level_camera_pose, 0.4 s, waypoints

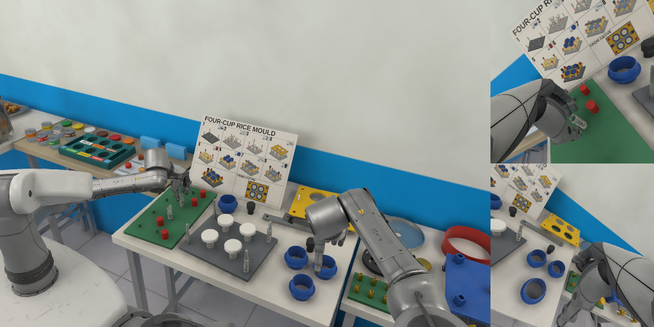R 225 703 704, 0 100 0, 51 0 86, 104, tips 9 -10 133, 25 112 135, 7 113 135, -11 113 131. L -222 828 1123, 0 100 0, -36 0 -93, 31, tips 15 -27 134, 26 -74 135, 7 -74 135, -11 -44 71. Base. Camera 893, 1 52 85, 100 -3 0
R556676426500600500551500586104t500500500i500500500m500500500r500500500 L444707531500600500464500407031t500500500i500500500m500500500r500500500 B500500500

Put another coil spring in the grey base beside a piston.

L444712531500600500465500407018t501495500i500508500m500509500r500500499
